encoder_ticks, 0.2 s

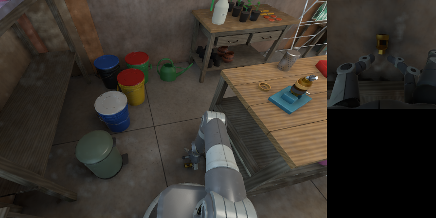R joints 6 99 1 76 -10 5 -13, 503 -43 78, 0 0 -100, 97 23 0, 33, tips 0 -30 175, 30 122 159, 0 26 177, -30 123 158. Torso joints 459. Base. Head 4 50. Camera 17 162 1324, 64 4 -77, 7 -100 0
2117,3176,2055,2917,1938,2110,1904,33,0,-30,175,30,122,159,0,26,177,-30,123,158,459,0,0,2048,2094,2618

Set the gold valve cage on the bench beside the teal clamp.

2118,3228,2057,2854,1935,2120,1900,34,0,-29,175,30,124,157,0,28,178,-30,125,157,459,0,0,2048,2094,2617
